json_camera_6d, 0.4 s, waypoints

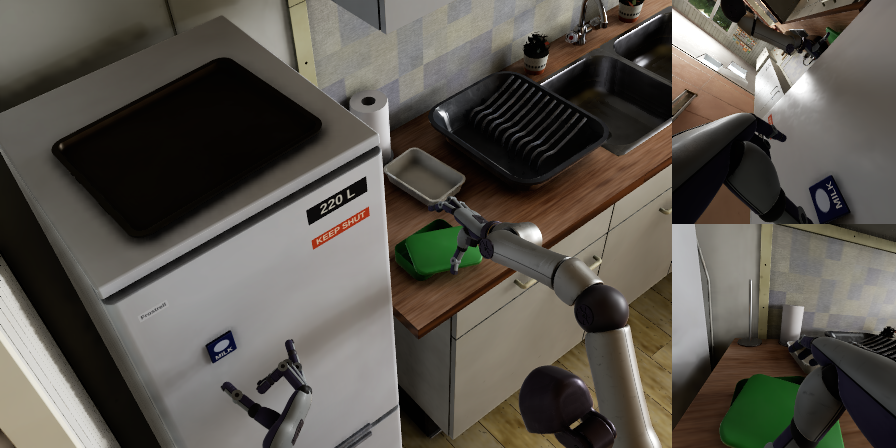R 260 42 1851, -49 50 71, -18 -86 48, 106, tips 16 -36 121, 31 138 121, 6 139 122, -20 139 118. L -126 239 1266, -59 -70 40, -80 54 -24, 71, tips 17 12 136, 28 -114 138, 6 -37 99, -11 -31 88. Camera 2396, -10 -69 -72
{"right": {"position": [0.260, 0.042, 1.851], "rotation": [-0.851, -0.105, -0.515, -0.184, -0.858, 0.479], "gripper": 0.106, "thumb": [0.016, -0.036, 0.121], "index": [0.031, 0.138, 0.121], "middle": [0.006, 0.139, 0.122], "ring": [-0.020, 0.139, 0.118]}, "left": {"position": [-0.126, 0.239, 1.266], "rotation": [0.051, 0.466, 0.883, -0.803, 0.545, -0.241], "gripper": 0.071, "thumb": [0.017, 0.012, 0.136], "index": [0.028, -0.114, 0.138], "middle": [0.006, -0.037, 0.099], "ring": [-0.011, -0.031, 0.088]}}

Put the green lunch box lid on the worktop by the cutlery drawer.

{"right": {"position": [0.260, 0.056, 1.877], "rotation": [-0.838, -0.099, -0.537, -0.201, -0.859, 0.472], "gripper": 0.106, "thumb": [0.017, -0.031, 0.125], "index": [0.030, 0.130, 0.128], "middle": [0.005, 0.130, 0.128], "ring": [-0.019, 0.131, 0.124]}, "left": {"position": [-0.127, 0.238, 1.266], "rotation": [0.051, 0.465, 0.884, -0.803, 0.545, -0.241], "gripper": 0.071, "thumb": [0.017, 0.012, 0.135], "index": [0.028, -0.114, 0.138], "middle": [0.005, -0.037, 0.098], "ring": [-0.011, -0.031, 0.088]}}
